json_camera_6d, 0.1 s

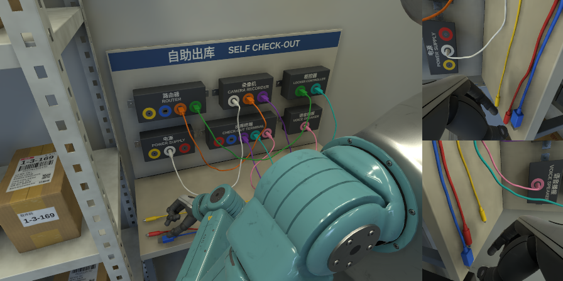R 486 123 847, 68 48 55, -29 -51 81, 13, tips 15 27 124, 15 66 125, 7 44 74. L -111 233 708, -65 73 23, 29 51 -81, 12, tips 15 -28 124, 15 -66 125, 7 -43 74. Base. Camera 625, -2 -84 -54
{"right": {"position": [0.486, 0.123, 0.847], "rotation": [-0.671, 0.712, 0.206, -0.295, -0.512, 0.807], "gripper": 0.013, "thumb": [0.015, 0.027, 0.124], "index": [0.015, 0.066, 0.125], "middle": [0.007, 0.044, 0.074]}, "left": {"position": [-0.111, 0.233, 0.708], "rotation": [0.707, 0.458, 0.539, 0.285, 0.513, -0.810], "gripper": 0.012, "thumb": [0.015, -0.028, 0.124], "index": [0.015, -0.066, 0.125], "middle": [0.007, -0.043, 0.074]}, "base": [0.000, 0.000, 0.000]}

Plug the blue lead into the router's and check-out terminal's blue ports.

{"right": {"position": [0.486, 0.143, 0.861], "rotation": [-0.671, 0.712, 0.206, -0.297, -0.513, 0.806], "gripper": 0.013, "thumb": [0.015, 0.027, 0.124], "index": [0.015, 0.066, 0.125], "middle": [0.007, 0.044, 0.074]}, "left": {"position": [-0.109, 0.253, 0.720], "rotation": [0.709, 0.460, 0.535, 0.277, 0.516, -0.811], "gripper": 0.012, "thumb": [0.015, -0.028, 0.124], "index": [0.015, -0.066, 0.125], "middle": [0.007, -0.043, 0.074]}, "base": [0.000, 0.000, 0.000]}
